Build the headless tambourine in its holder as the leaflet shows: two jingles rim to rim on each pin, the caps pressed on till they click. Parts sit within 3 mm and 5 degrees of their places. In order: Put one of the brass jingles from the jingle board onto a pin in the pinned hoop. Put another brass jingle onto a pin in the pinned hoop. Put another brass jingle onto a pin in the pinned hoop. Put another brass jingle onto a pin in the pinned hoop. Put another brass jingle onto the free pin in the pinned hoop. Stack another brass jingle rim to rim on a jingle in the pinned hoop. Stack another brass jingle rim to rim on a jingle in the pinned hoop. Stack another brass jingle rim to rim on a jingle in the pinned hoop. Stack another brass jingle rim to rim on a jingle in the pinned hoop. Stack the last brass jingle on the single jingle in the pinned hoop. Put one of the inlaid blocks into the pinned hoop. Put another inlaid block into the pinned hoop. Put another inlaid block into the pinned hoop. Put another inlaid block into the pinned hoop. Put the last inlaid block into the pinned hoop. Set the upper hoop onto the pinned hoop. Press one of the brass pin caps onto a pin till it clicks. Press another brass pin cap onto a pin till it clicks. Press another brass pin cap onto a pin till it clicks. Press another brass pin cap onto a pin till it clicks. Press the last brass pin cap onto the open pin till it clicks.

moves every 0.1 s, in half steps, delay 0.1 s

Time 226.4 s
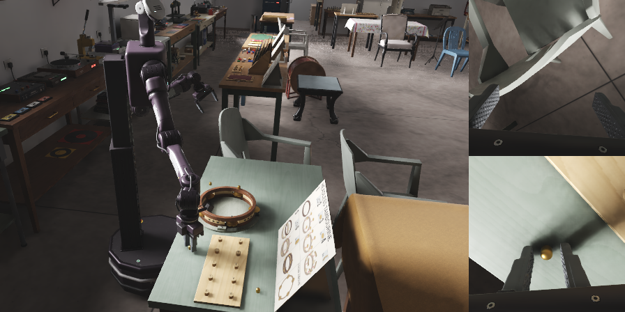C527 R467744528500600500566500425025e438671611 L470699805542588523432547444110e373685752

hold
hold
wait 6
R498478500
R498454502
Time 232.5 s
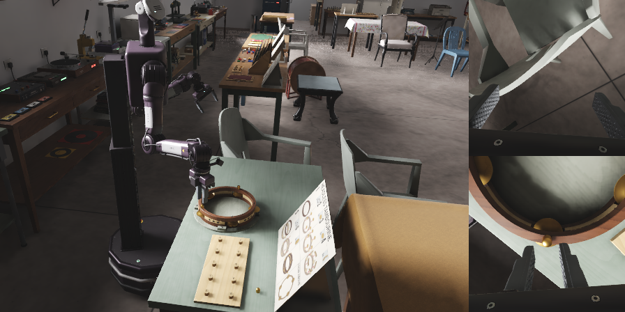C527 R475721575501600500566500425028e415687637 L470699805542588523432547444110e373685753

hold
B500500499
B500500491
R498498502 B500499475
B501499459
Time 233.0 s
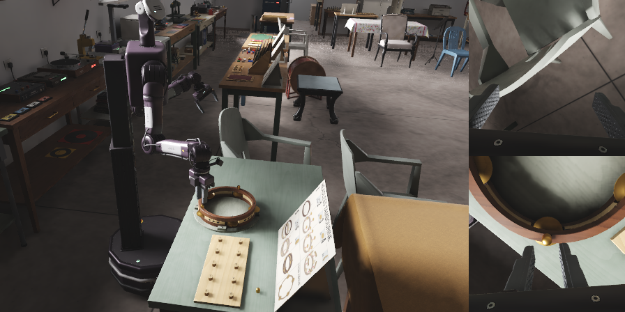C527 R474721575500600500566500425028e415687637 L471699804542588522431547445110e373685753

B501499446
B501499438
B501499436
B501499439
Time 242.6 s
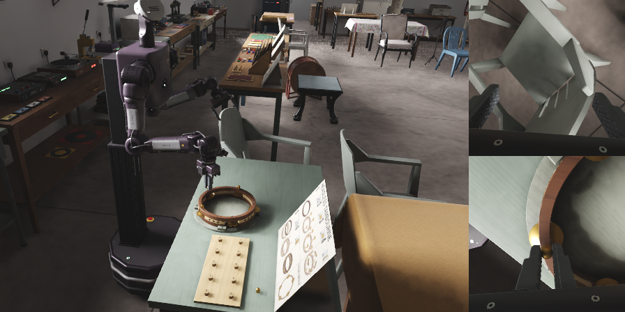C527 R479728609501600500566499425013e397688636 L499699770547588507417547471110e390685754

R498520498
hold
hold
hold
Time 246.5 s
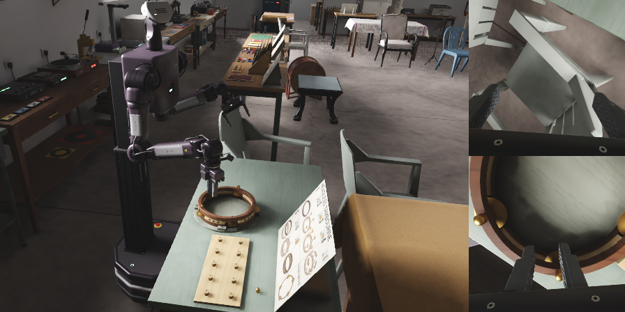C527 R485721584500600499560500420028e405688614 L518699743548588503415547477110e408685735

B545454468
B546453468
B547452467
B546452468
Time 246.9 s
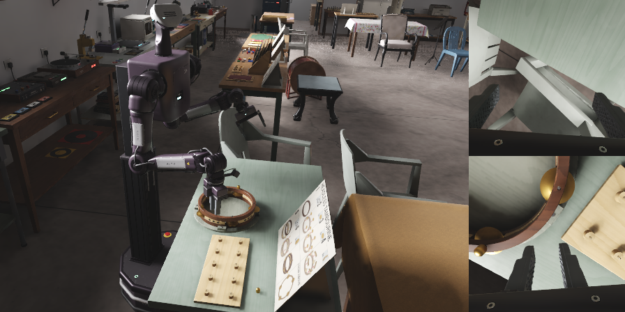C527 R490721552500600500552500415028e412688590 L537699707548588499413547486110e427685710

B544455469
B542458471
B538461473
B534465476
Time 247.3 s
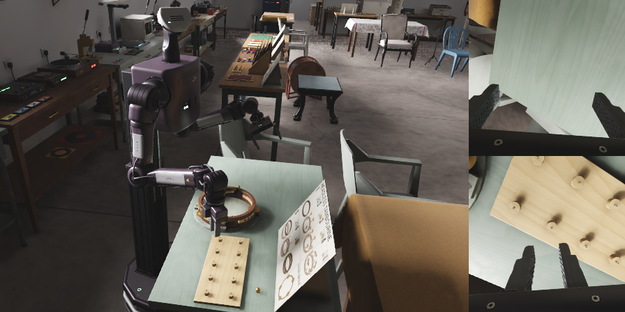C527 R491721519500600500544500410028e418688565 L553699669547588494412547494110e444685683

B529471480
B523477484
B517484489
B510491493
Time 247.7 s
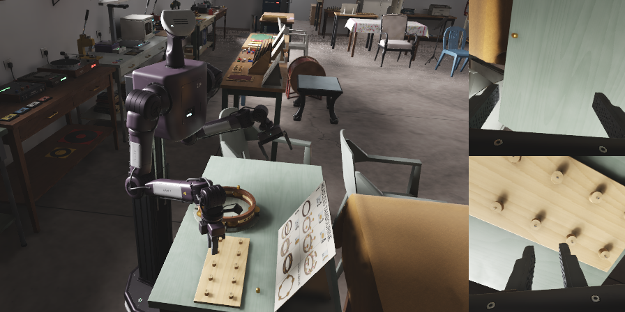C527 R490722498500600500538500408028e419688549 L562699643547588491412547500110e453685664

B504496497
hold
hold
hold
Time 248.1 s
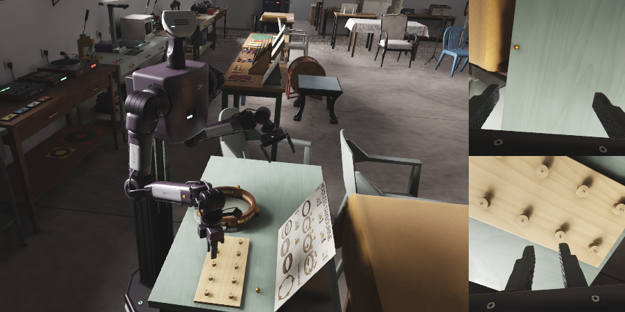C527 R489721494500600500537500407028e420688545 L563699638547588490412547501110e455685660

hold
hold
hold
hold
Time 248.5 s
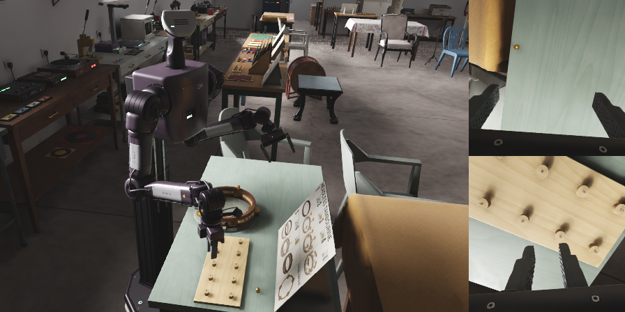C527 R489721494500600500537500407028e420688545 L563699638547588490412547501110e455685660

R500498502500500500504
R514498495500496500500
R533498486500492500500
R557498477500486500500
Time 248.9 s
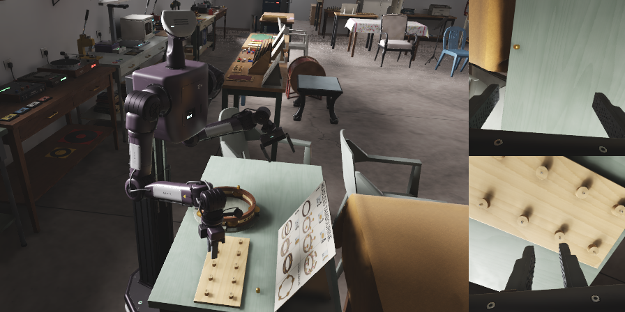C527 R491721493500600500538500408028e422688544 L563699638547588490412547501110e455685660

R576500470500480500500
R584500466500478498500
R586502466500478498500
R584506466498480498500
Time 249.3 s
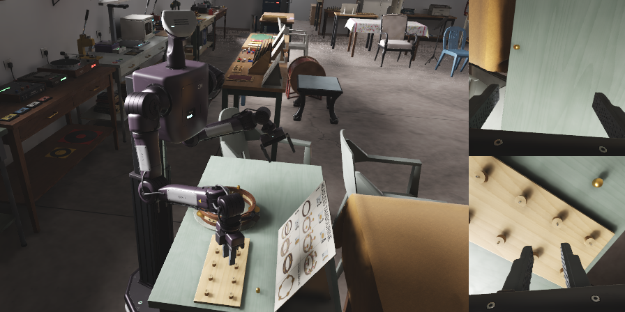C527 R506722487500600500550501414032e436686538 L563699638547588490412547501110e455685660

R580514468498480498500
R572528472500482498500
R559538475500484498500
R537540486498490500500
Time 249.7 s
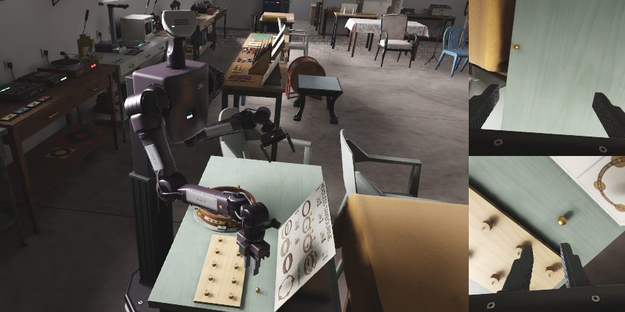C527 R524726479500600501563501422032e453679533 L563699638547588490412547501110e455685660

R514534495498496498500
R502518500
hold
R498500502
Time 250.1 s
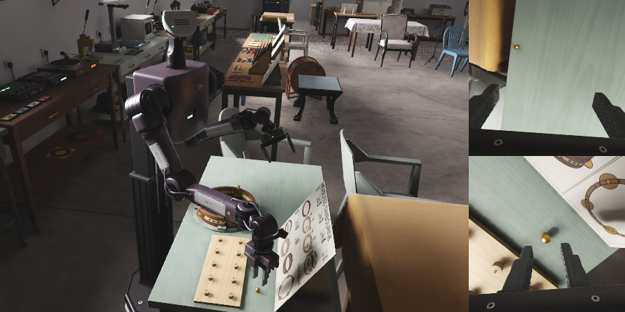C527 R529733477500600500566500425032e459677533 L563699638547588490412547501110e455685660

hold
R498502500
R498512500
R498524500
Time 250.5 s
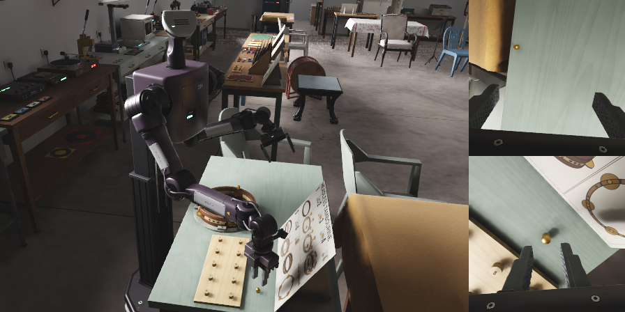C527 R529733477500600500566500425032e459677533 L563699638547588490412547501110e455685660

R498534500
R498538502
R498534502500500502500
R498526502
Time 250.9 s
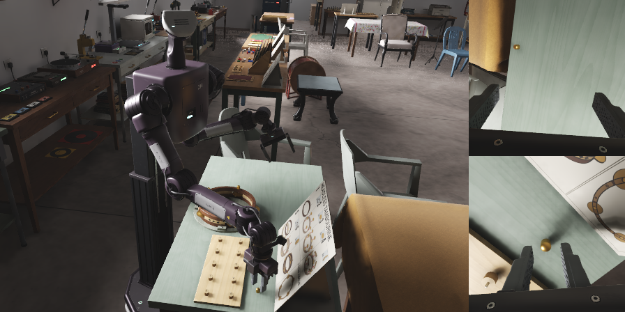C527 R529741477500600500566500425032e460676534 L563699638547588490412547501110e455685660

R498512500
hold
hold
R496498502500500498468
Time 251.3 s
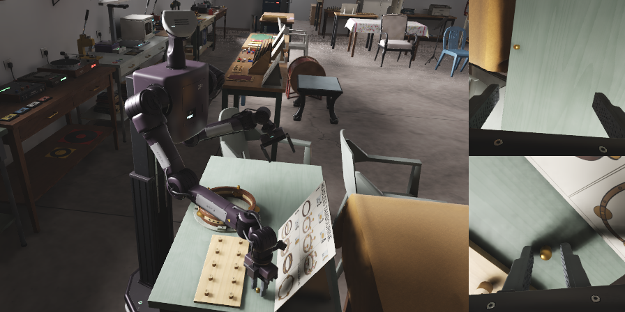C527 R529744477499600500566501425032e461676533 L563699638547588490412547501110e455685660

hold
hold
R500498500
hold
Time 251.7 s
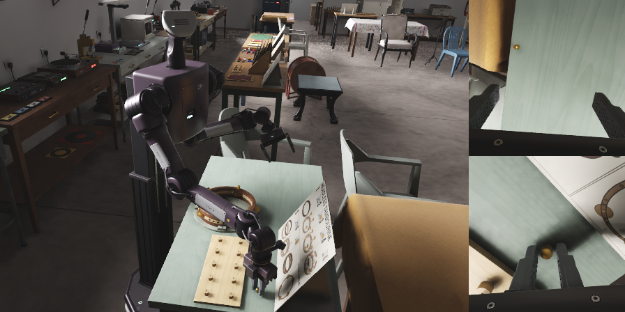C527 R529744477500600500566500425015e460676534 L563699638547588490412547501110e455685660

hold
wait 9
R498498504
hold
hold
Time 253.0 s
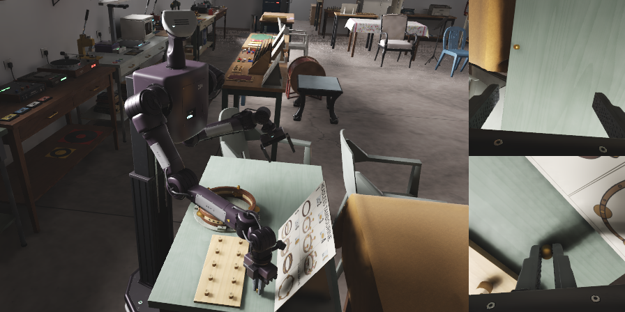C527 R529744477500600500566500425013e460676534 L563699638547588490412547501110e455685660

hold
R498476500
R498452502
R495432510
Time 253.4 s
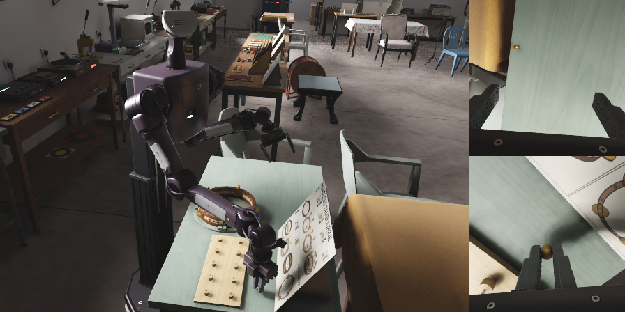C527 R529741477500600500566500425013e460676534 L563699638547588490412547501110e455685660

R491420524500500502500
R486424545
R478438567
R471460587
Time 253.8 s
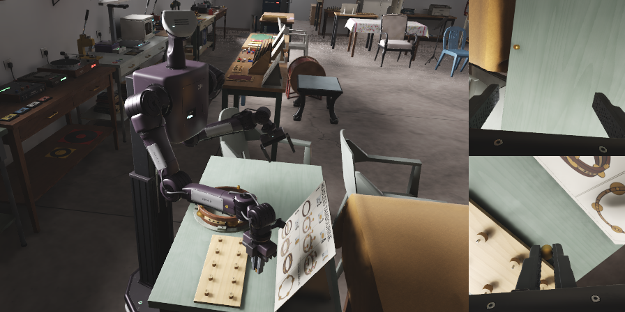C527 R527725484500600500566500425013e455679534 L563699638547588490412547501110e455685660

R469480598
R466494604
R466500606e446520533
R466502606
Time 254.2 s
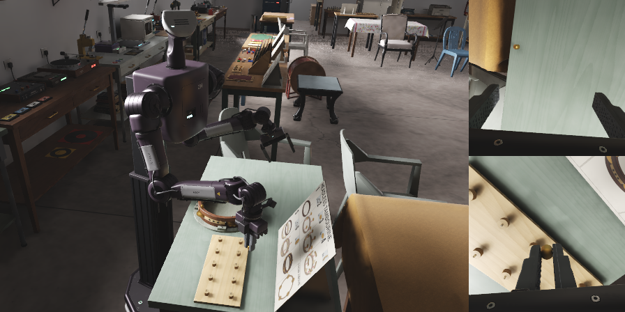C527 R521721506500600500566500425013e443685540 L563699638547588490412547501110e455685660

R466500606
R466500604
R466500604
R467502602
